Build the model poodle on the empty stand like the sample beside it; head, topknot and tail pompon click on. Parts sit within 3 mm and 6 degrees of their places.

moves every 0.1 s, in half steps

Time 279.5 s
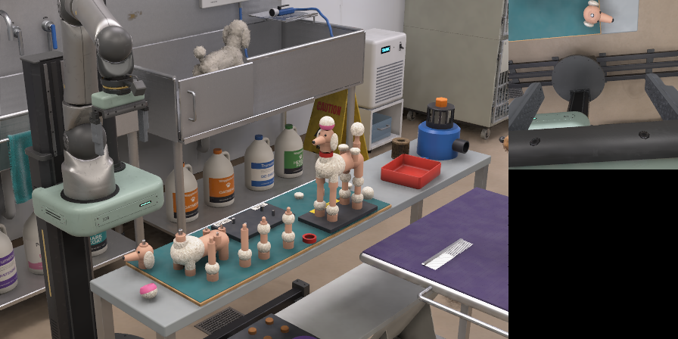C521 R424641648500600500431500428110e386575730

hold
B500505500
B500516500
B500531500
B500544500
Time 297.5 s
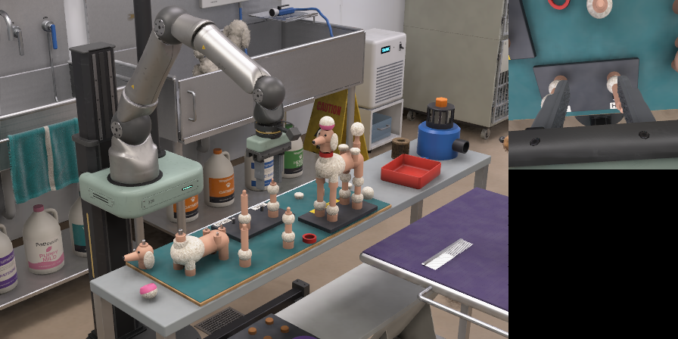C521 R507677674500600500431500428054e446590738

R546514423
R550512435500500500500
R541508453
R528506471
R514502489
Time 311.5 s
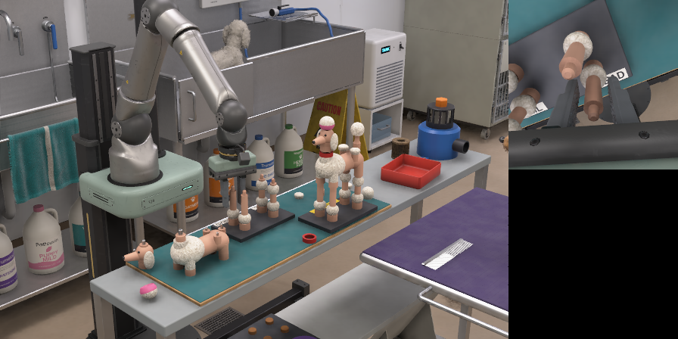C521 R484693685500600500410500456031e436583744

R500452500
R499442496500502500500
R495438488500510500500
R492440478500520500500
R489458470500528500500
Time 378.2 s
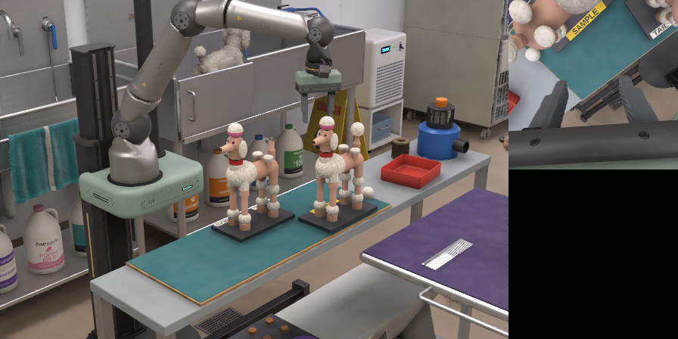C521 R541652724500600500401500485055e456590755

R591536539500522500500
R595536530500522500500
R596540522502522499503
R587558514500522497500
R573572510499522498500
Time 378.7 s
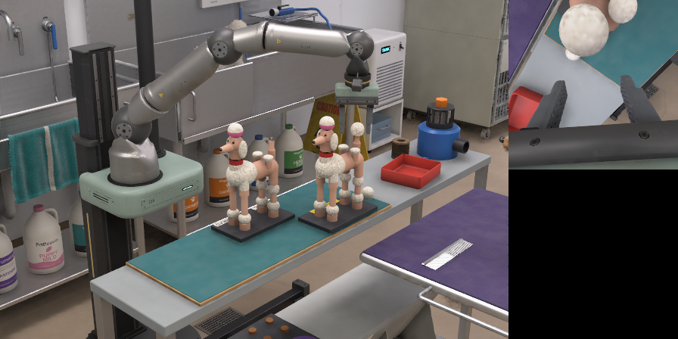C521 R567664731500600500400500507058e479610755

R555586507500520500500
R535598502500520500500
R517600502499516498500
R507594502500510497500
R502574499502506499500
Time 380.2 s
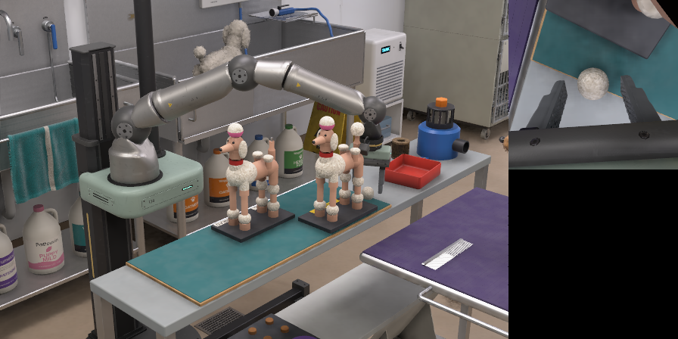C521 R575707733500600500403500524058e490626755

R500526500
R500510500
R500504500
hold
R500500500500500500464
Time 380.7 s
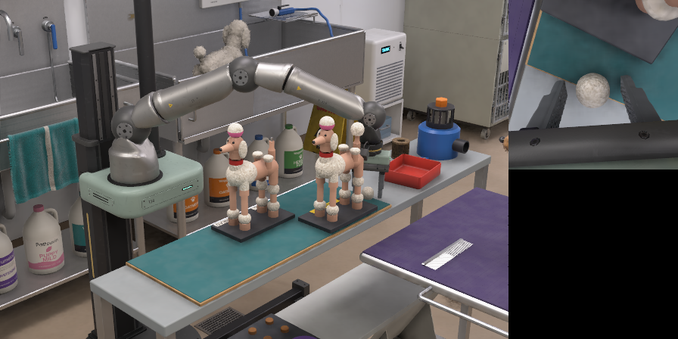C521 R575709733500600500403500524058e491627755

R500500500
hold
hold
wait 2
R498486501
R493472504
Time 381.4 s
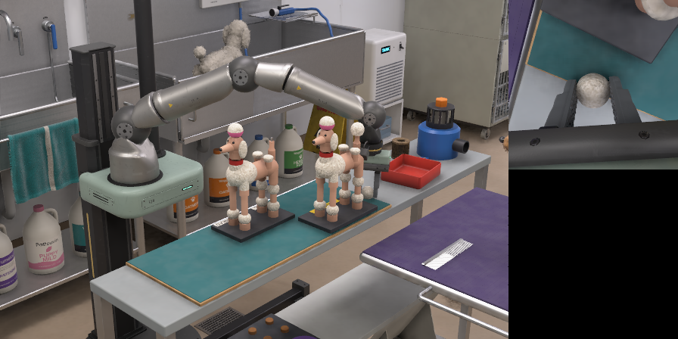C521 R575708733500600500403500524033e490627755

R473458512
R453448521
R435444531
R423446535
R416444527
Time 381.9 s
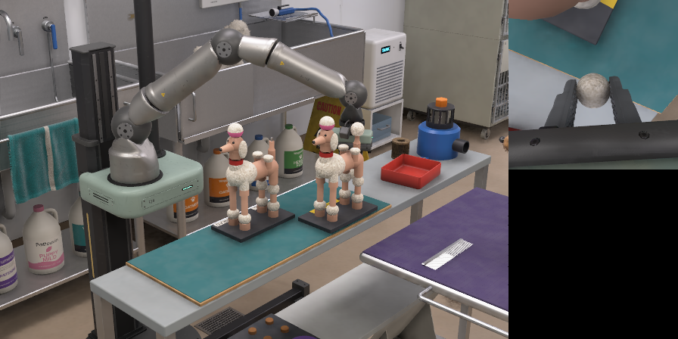C521 R561695739500600500403500524033e478607760

R416440515
R419438497
R424436480
R428434463
R433434454
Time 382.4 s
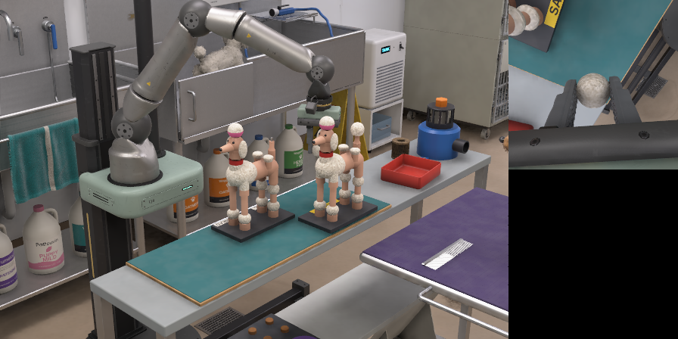C521 R539677737500600500403500524033e457589762

R438436447
R443436441
R445436436
R447438435
R445440436
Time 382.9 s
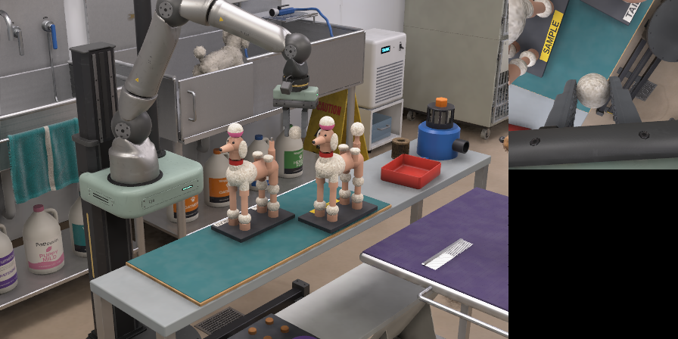C521 R523659721500600500403500524033e443582760

R445442436
R445452434
R448468437
R464494457
R482516478
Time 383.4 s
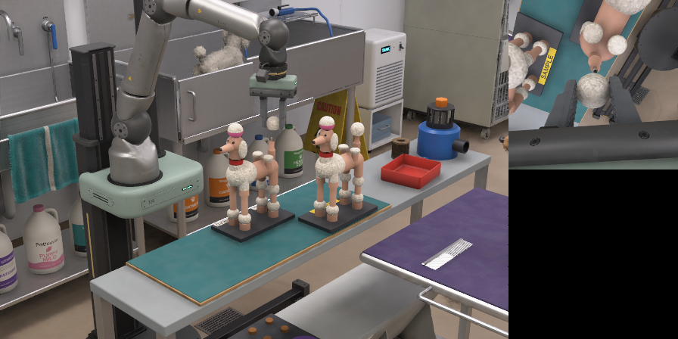C521 R509649704500600500403500524033e436580757

R494518492
hold
hold
hold
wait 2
R503504500
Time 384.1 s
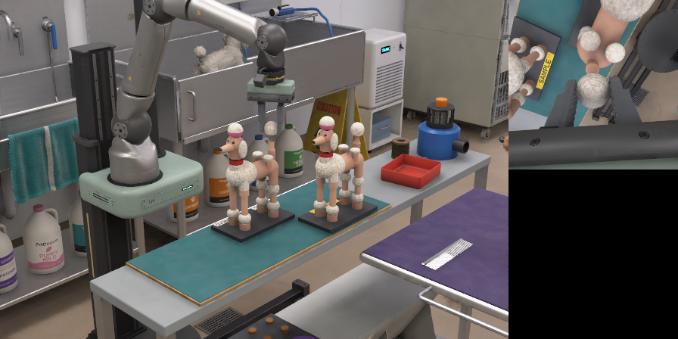C521 R508651703500600500403500524033e436580757

R503510500
R503514500
R500516500
R500516500
R500516500
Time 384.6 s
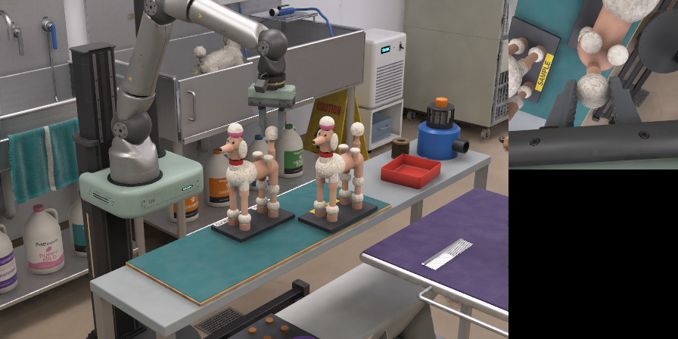C521 R508655703500600500403500524033e437580757

R500518500
R500516500
R502520499
R502526499500500500500
R502532499
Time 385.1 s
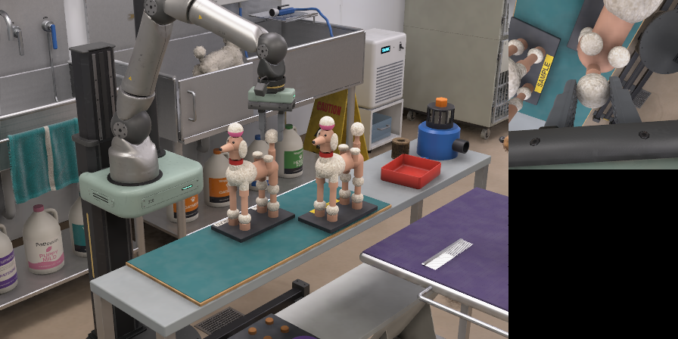C521 R508657703501600500403501524034e437580756

R502538499
hold
hold
hold
hold
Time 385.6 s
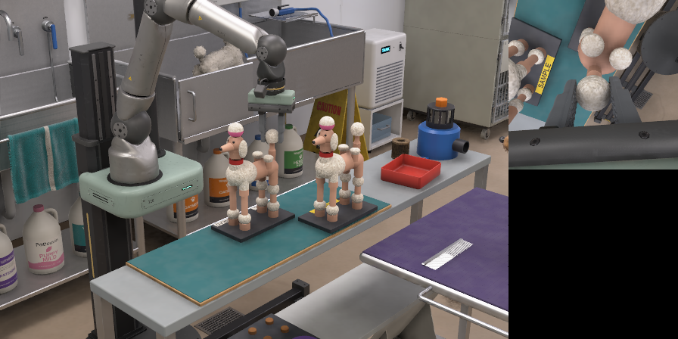C521 R508658703501600499403501524033e437580756

R500520500
R500510500
R498502501
R498496501
hold
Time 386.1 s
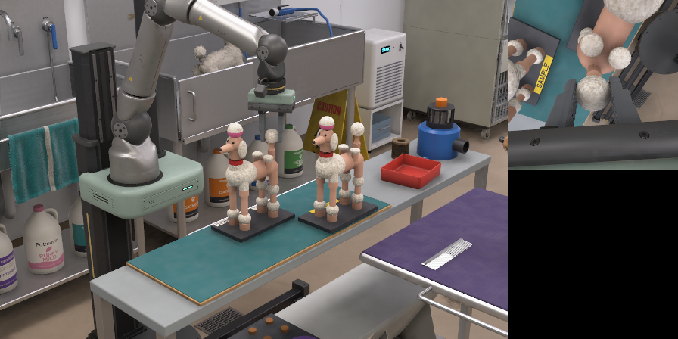C521 R508657703500600500403500524033e437581756

R500496500
hold
hold
R501502502
hold
R500504503
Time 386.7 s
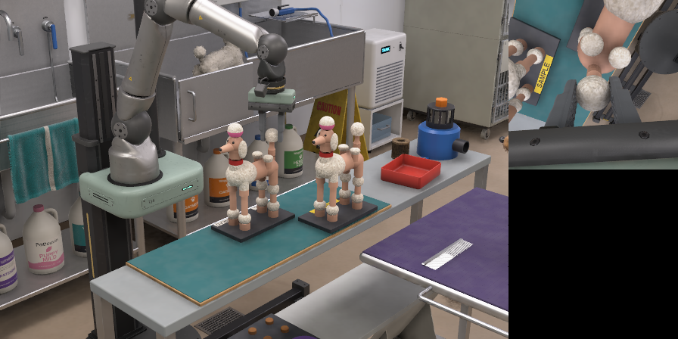C521 R508657703500600500403500524033e437580757

R500506503500500500516
hold
R500502500
hold
hold
